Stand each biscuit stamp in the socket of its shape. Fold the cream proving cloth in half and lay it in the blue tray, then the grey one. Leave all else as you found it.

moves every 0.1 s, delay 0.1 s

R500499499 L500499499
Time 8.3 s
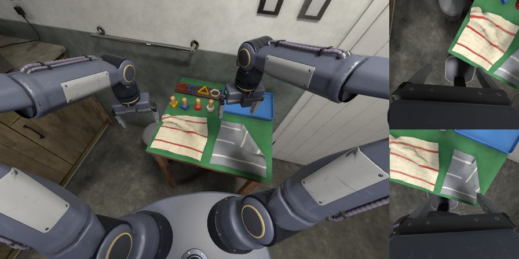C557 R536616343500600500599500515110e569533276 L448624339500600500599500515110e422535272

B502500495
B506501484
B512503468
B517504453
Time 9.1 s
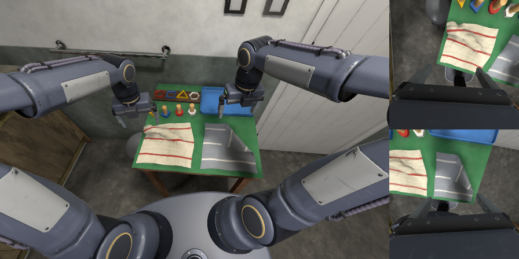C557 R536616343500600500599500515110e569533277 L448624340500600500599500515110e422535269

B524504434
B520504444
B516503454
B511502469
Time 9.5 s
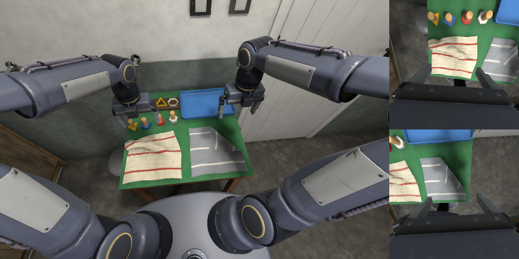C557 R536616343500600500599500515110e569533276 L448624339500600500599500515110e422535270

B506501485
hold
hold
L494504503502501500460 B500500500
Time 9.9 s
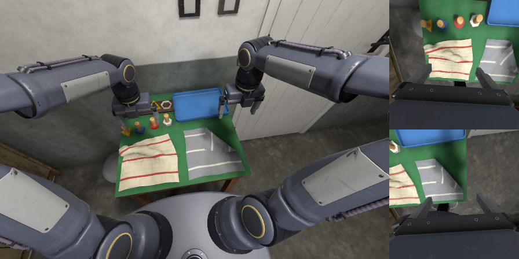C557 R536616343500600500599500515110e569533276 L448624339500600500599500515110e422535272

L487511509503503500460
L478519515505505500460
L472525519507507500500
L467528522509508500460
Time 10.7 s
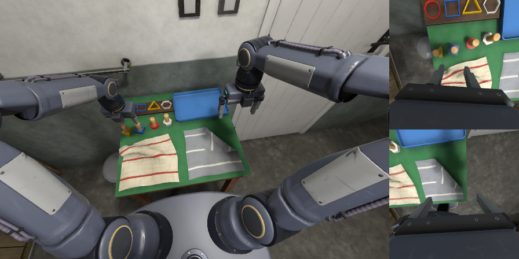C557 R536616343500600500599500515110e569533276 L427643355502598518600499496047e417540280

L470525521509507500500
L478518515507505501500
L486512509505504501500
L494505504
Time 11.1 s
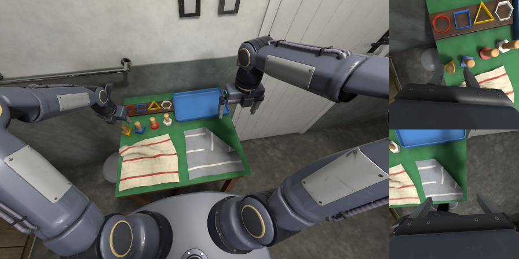C557 R536616343500600500599500515110e569533276 L416653363504596528599500486047e410546286

L497501501
L500499500
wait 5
L500498499
hold
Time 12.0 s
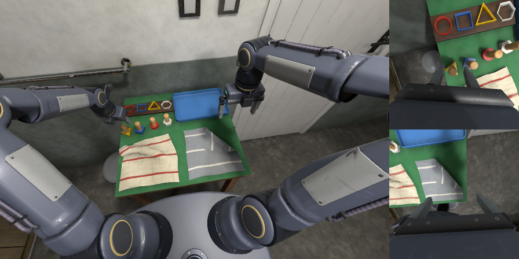C557 R536616343500600500599500515110e569533276 L415654364504596529599500485047e409547287

hold
hold
L500507497
L499516496
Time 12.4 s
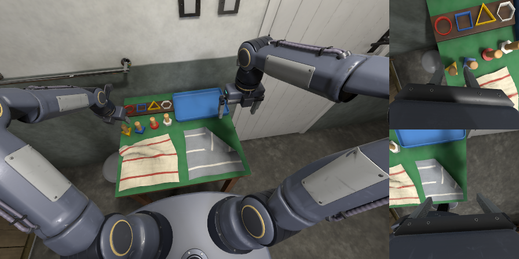C557 R536616343500600500599500515110e569533276 L415654364504595530599500485047e409547287

L499523496500500499500
L499525496
L499522497
L499515498
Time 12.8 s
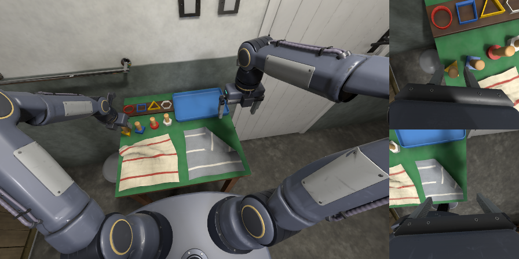C557 R536616343500600500599500515110e569533276 L414664362505596529599499485047e408550291

L500508499
hold
hold
L500499499500500500460
L500499499500500500460
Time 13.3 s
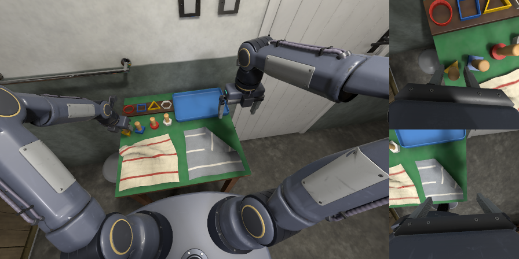C557 R536616343500600500599500515110e569533276 L414667362505595529599499485047e407552293

L500499499500500500460
hold
L500499499500500500463
hold
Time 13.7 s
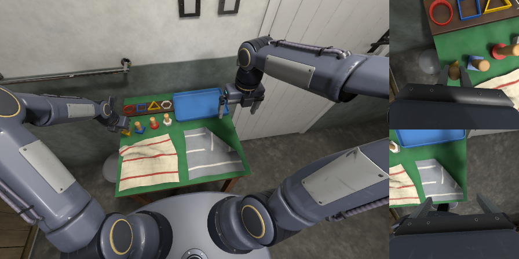C557 R536616343500600500599500515110e569533276 L414667362505596529599499485024e407552293

L500498499
L500490499
L500480500500498500500
L500465500500494500500
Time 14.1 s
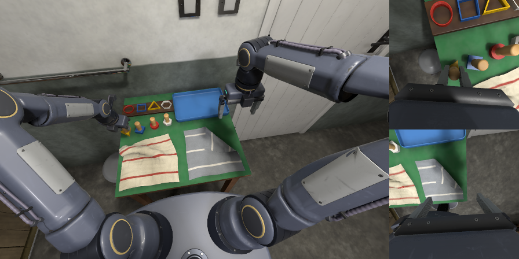C557 R536616343500600500599500515110e569533276 L414664362505596529599499486023e407552292

L501455501500490500500
L507453508500488500500
L513458519500487500500
L521475531500487501500
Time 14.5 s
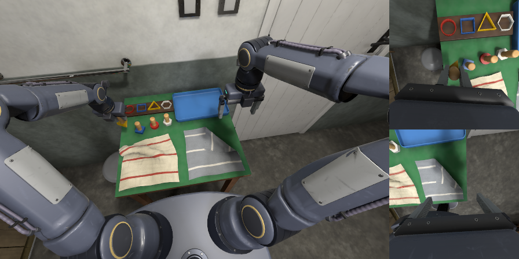C557 R536616343500600500599500515110e569533277 L416647365501596530600499500023e412544285

L527492540500487501500
L531503544500487500500
L530509543501487500500
L529515542501487500500
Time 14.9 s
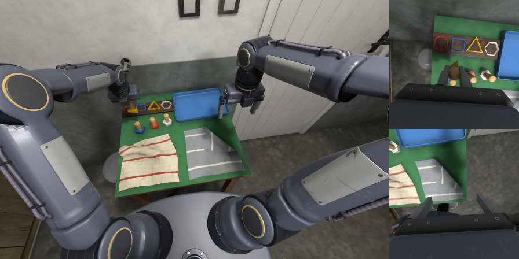C557 R536616343500600500599500515110e569533276 L427644382495596528598500520023e422547295

L528520540501487500500
L525524536501488500500
L522525531501489500500
L515520522501491500500
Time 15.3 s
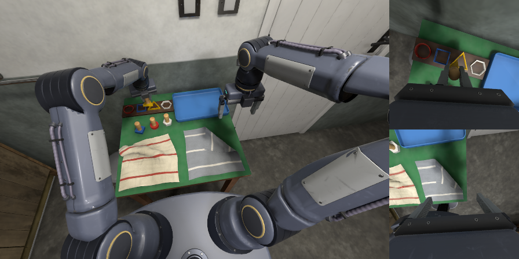C557 R536616343500600500599500515110e569533276 L438653399489596527593500538023e435560311

L509515513500494500500
L504507506
L501502501
hold
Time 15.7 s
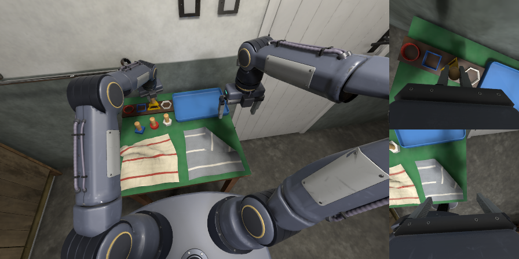C557 R536616343500600500599500515110e569533276 L442659404487596526589500545023e441568318

hold
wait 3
L499501498
L498503497500499500500
L497504496
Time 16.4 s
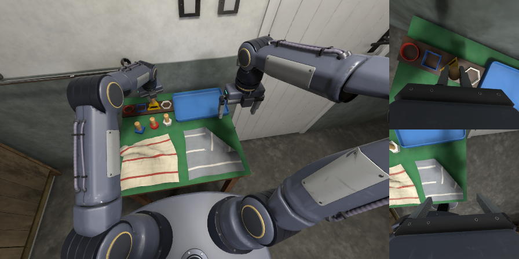C557 R536616343500600500599500515110e569533276 L442659404487596526590500545023e441568318

L497504497
L498504498
L499505499
L500505499
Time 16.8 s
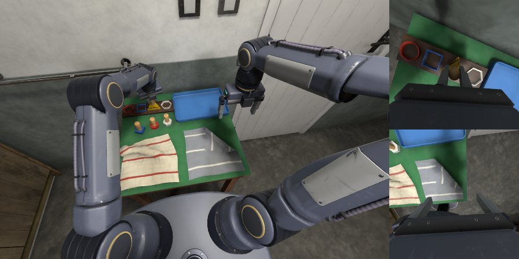C557 R536616343500600500599500515110e569533276 L441662403487596526589500545023e441569319

L500505499
L500505499
hold
hold
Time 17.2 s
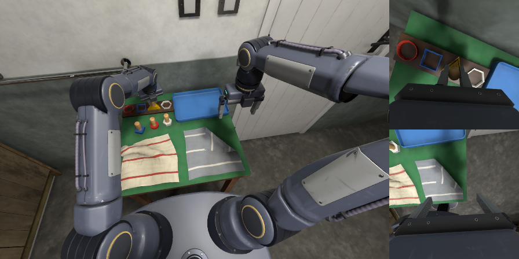C557 R536616343500600500599500515110e569533276 L441664403487596526589500545023e441570319

hold
L500500499500500500517
hold
hold
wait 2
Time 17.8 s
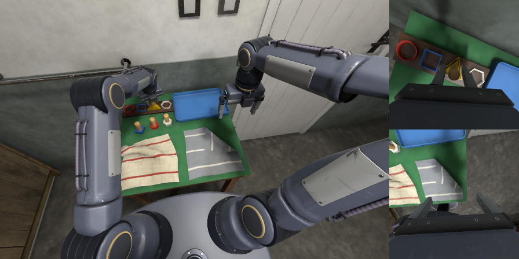C557 R536616343500600500599500515110e569533276 L441664403487596526589500545040e441570319

hold
L499496499
L499489499
L501479497501500500507
L504469495501501500500
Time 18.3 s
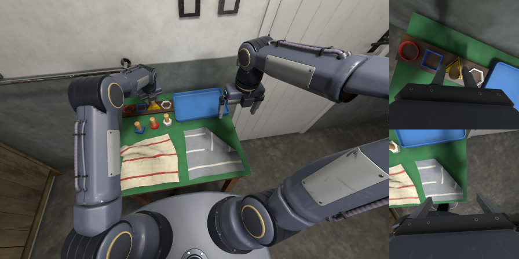C557 R536616343500600500599500515110e569533276 L441660403487595527589500545040e441568318

L510467488500503500500
L520477478500506500500
L527489469500508500500
L530501466500509500500
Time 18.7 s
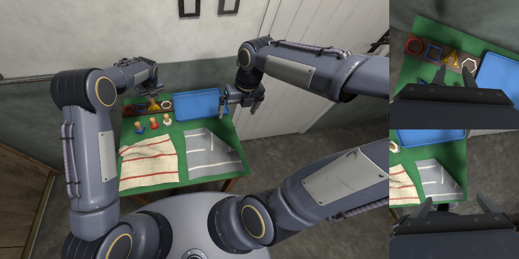C557 R536616343500600500599500515110e569533276 L447651397488595528592500540040e442560312

L530507466500508500500
L529508467500508500500e506487488
L523506473500506500500
L516504481499504500500
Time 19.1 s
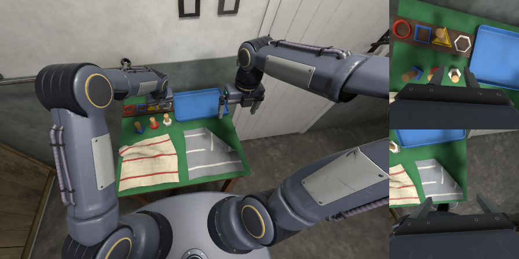C557 R536616343500600500599500515110e569533276 L460653383492595529596500528047e445552305

L509502488499503500500
L504501494
L501500498
hold
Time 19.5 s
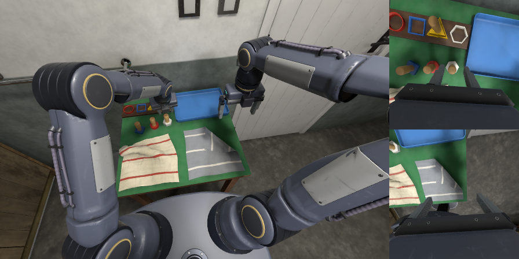C557 R536616343500600500599500515110e569533276 L463654379492595529597500525047e446550303

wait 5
L499500499
hold
L499499499
hold
L500500499
L499506498
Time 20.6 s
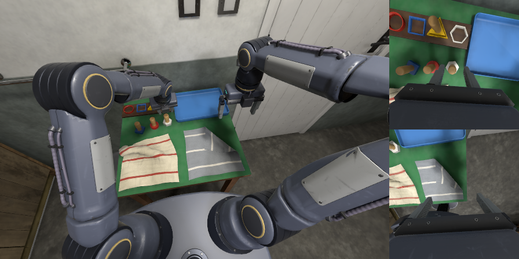C557 R536616343500600500599500515110e569533276 L463654379492595529597500525047e446550303

L498514498
L497521498
L497524497
L498521497
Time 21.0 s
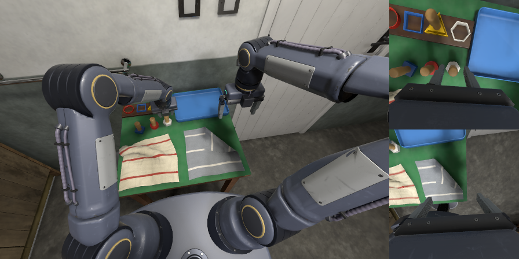C557 R536616343500600500599500515110e569533276 L462663378492596529597500525047e448553307

L499515499
L500508499
hold
L500499499
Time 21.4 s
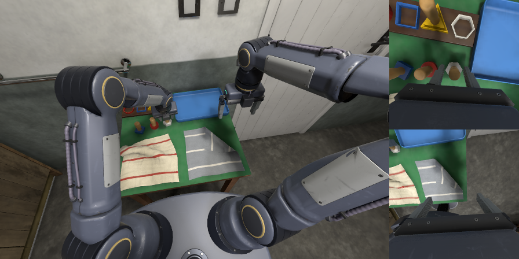C557 R536616343500600500599500515110e569533276 L462667378492595529597500525047e449555309

L500499499500500500460
L500499499500500500460
L500499499500500499460
L500499499500500499460
L499500499500500500470
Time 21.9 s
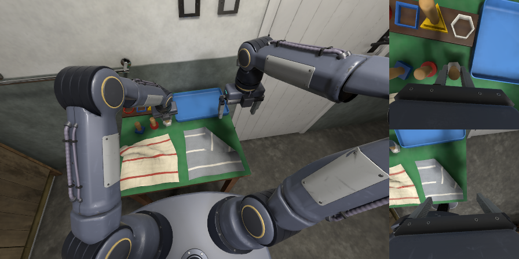C557 R536616343500600500599500515110e569533276 L462667378493596529597500525025e448555309

hold
L499499499
L499492500
L499482502501501500500
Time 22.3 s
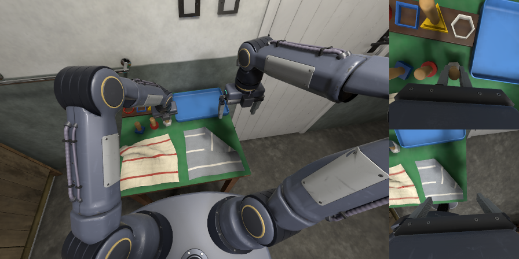C557 R536616343500600500599500515110e569533276 L462667378493596528597500525024e448555308

L499470508501504500500
L498465516500506500500
L495472532500508500500
L494489544500509500500
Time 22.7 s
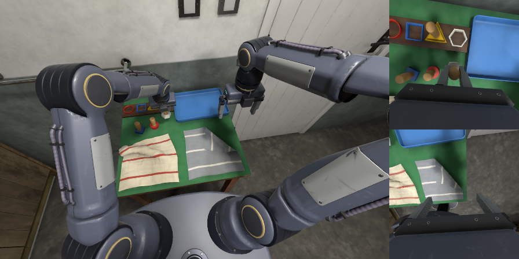C557 R536616343500600500599500515110e569533276 L461654384495595529598500519024e444552306

L494502548500508500500
L494509543500507500500
L496511530501506500500
L497512518501505500500
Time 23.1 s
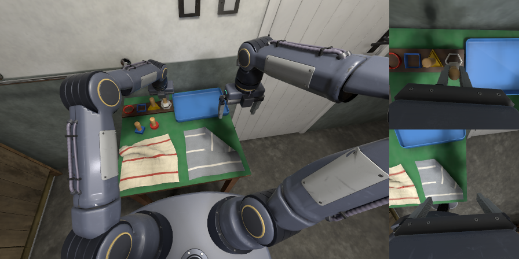C557 R536616343500600500599500515110e569533276 L459657404498596529600500506024e441568318

L499507508
hold
hold
hold
hold
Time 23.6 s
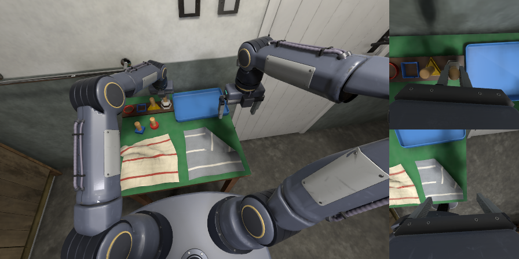C557 R536616343500600500599500515110e569533276 L459659406499596530600500504024e441570319

L500501499
L500503499
L500505498
L499505498
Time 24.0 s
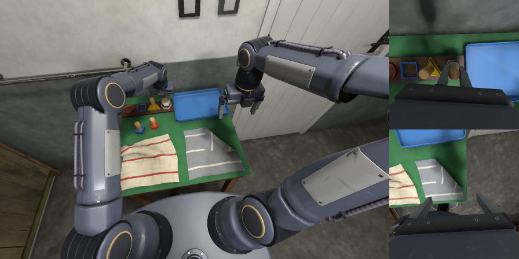C557 R536616343500600500599500515110e569533276 L459660406499596530600500504024e441571320

L499505498
L500504499
L500504499
L500505499
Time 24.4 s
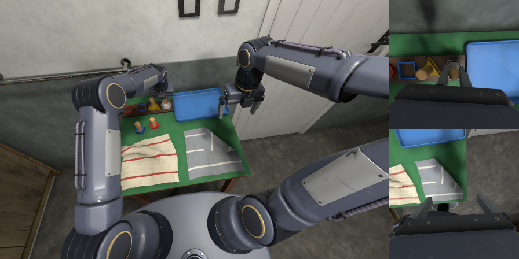C557 R536616343500600500599500515110e569533276 L459662406499596529600500504024e441572320

L499505499
L499503499
hold
hold
L500501499500500500517
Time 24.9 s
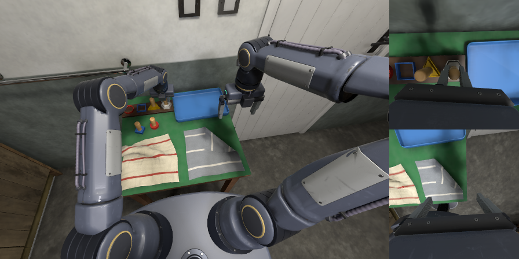C557 R536616343500600500599500515110e569533276 L459664406499595530600500504024e441572321

hold
hold
hold
hold
hold
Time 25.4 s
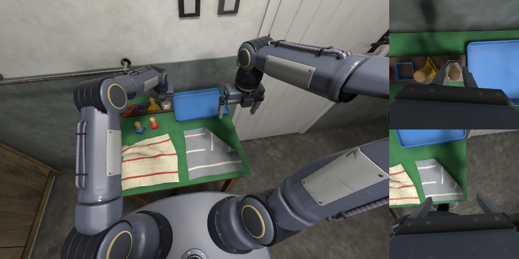C557 R536616343500600500599500515110e569533276 L459664406499596530600500504041e441573321

L500497499
L500491499
L499482498500500500507
L498471494
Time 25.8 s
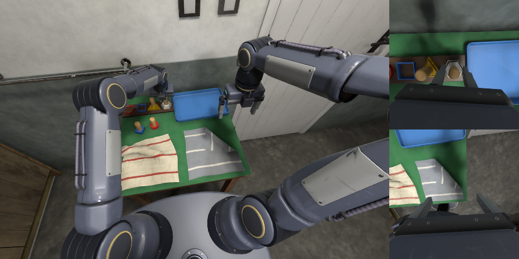C557 R536616343500600500599500515110e569533276 L459662406499596530600500504041e441572320

L496465487
L491473474
L486487462
L483499454
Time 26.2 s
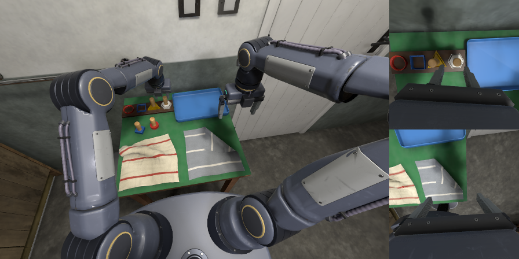C557 R536616343500600500599500515110e569533276 L456651398499595530600500504048e438562314

L483506453500499500500
L485508458
L486508462
L490505472499500500500
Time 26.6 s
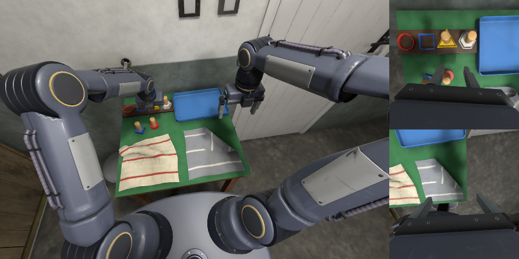C557 R536616343500600500599500515110e569533276 L449653380499595530600500505048e433551303

L493503482
L497501491
L499500496
hold
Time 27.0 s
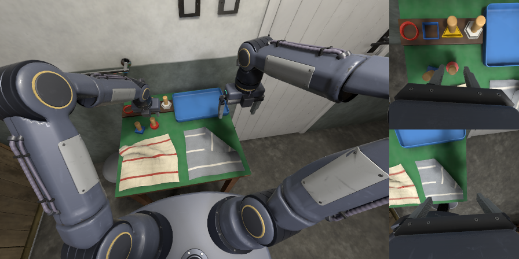C557 R536616343500600500599500515110e569533276 L447655374499596529600500505048e431547299

hold
L500501499
L500507499
L499515498
L498521497
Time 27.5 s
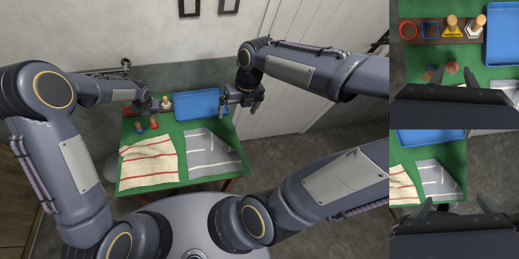C557 R536616343500600500599500515110e569533276 L447656374499596529600500505048e431548299

L498523497
L498521497
L499515498
L500507499
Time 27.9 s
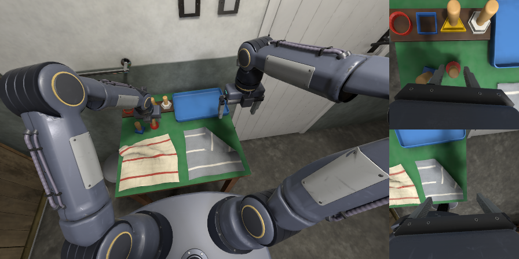C557 R536616343500600500599500515110e569533276 L446665373499596529600500505048e433552304

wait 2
L500499499500500500460
L500500499500500500460
L500500499500500500460
hold
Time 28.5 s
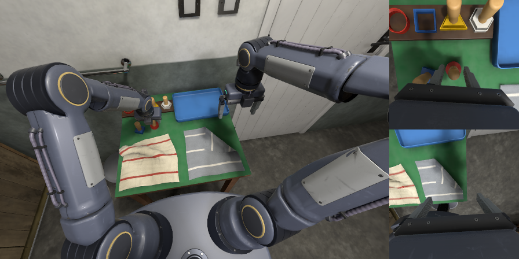C557 R536616343500600500599500515110e569533276 L446667373499596529600500505048e433552305

L500499499500500500462
hold
L500498499
L499492500
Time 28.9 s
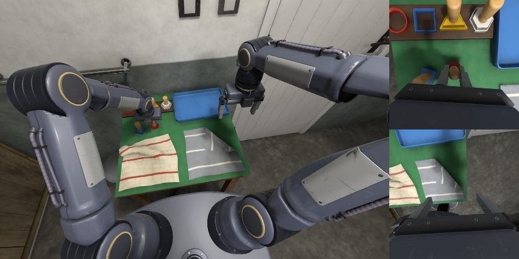C557 R536616343500600500599500515110e569533276 L446667373499596529600500505023e433553305

L497483501
L492473504
L486468508
L475474515
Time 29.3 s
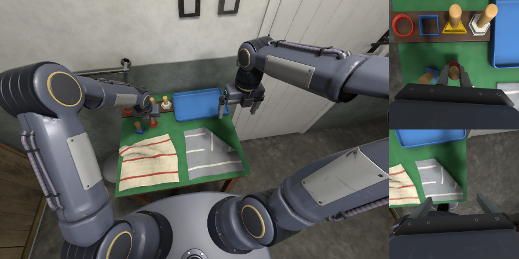C557 R536616343500600500599500515110e569533276 L445661374499596529600500505023e431550302

L466484522
L459493526
L460498525
L458500525
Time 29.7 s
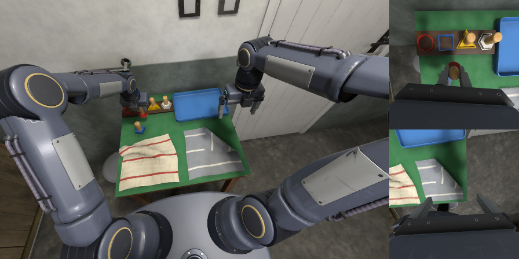C557 R536616343500600500599500515110e569533276 L432653382499596529600500505023e423552302

L459502525
L463506523
L468511520
L479512514
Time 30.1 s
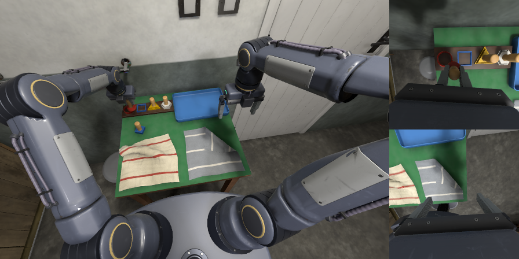C557 R536616343500600500599500515110e569533276 L415655393499596529600500505023e415561307

L488509508
L494504503
hold
hold
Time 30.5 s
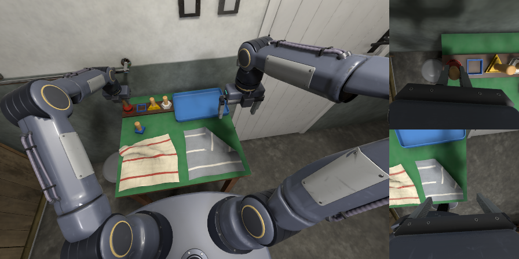C557 R536616343500600500599500515110e569533276 L408659398499596529600500505023e413567310

L500499499
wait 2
L500500499
L501502499501500500500
L501504498
L501505498
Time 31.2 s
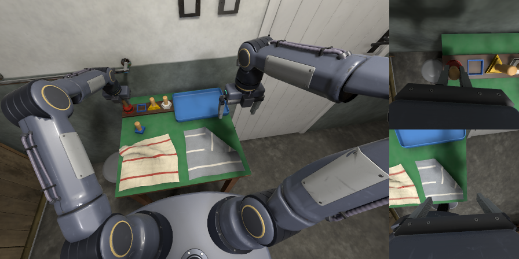C557 R536616343500600500599500515110e569533276 L408660398499596529600500505023e413568310

L501505498e497504501
L501505499
L500505499
L500505499
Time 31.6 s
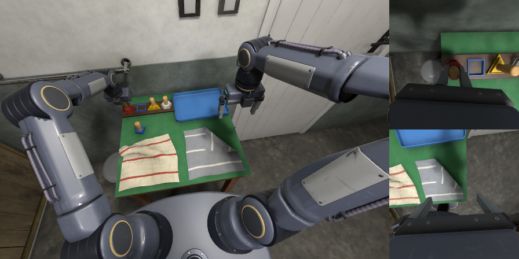C557 R536616343500600500599500515110e569533276 L408662397499595530600500505023e412569311

L500505499
hold
hold
hold
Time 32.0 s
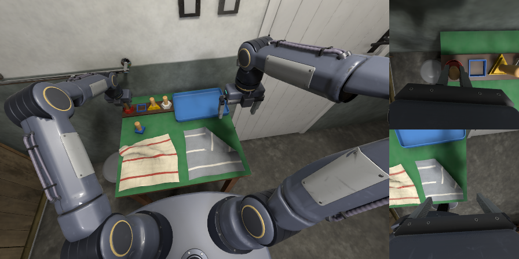C557 R536616343500600500599500515110e569533276 L408664397499595530600500505023e412570311

hold
hold
L501499499
hold
L501499499
hold
hold
L500499499500500500517
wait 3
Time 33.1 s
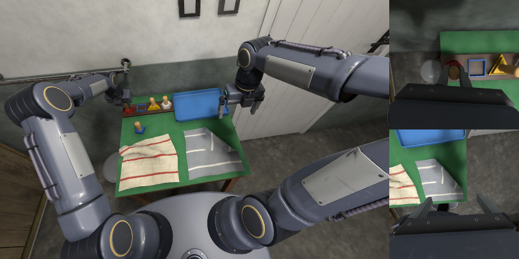C557 R536616343500600500599500515110e569533276 L409664397499595530600500505037e412570311

hold
hold
L501495499
L501487499
L502476496500500500507
